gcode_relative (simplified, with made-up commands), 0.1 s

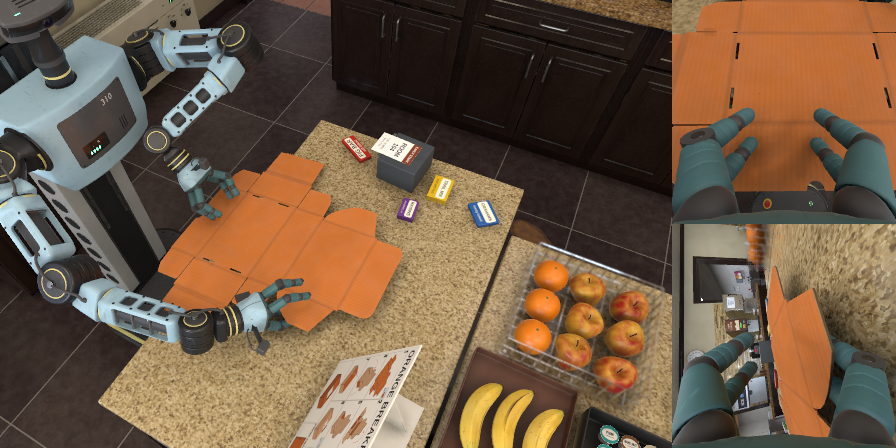R 728 -134 925, 56 79 -26, -15 -21 -97, 61, tips 19 -39 131, 19 39 131, -19 39 131, -19 -39 131. L 407 35 895, 71 -1 -71, -1 -100 0, 60, tips 19 39 131, 19 -38 131, -19 -38 131, -19 39 131. Base. Camera 1046 -546 1883, -28 53 -80, 89 46 -1

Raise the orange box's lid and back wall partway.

T1 G91 G1 X0.0 Y0.0 Z0.0 A0.0 B0.0 C0.0 S61.3
T2 G91 G1 X8.2 Y1.2 Z8.0 A-0.2 B-0.7 C0.0 S60.5
